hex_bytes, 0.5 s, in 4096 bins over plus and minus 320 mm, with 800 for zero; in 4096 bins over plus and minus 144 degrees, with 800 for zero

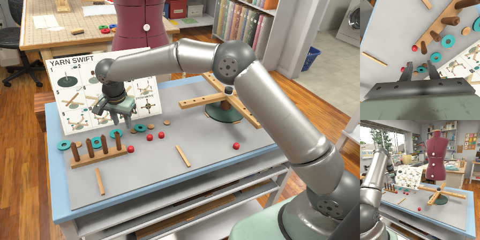R -177 572 690, 5 99 16, -95 0 32, 38. Base. Camera 714, 3 62 78, 100 -5 0

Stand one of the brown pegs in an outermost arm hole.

86D85A7F57F87F97B5A81800800800
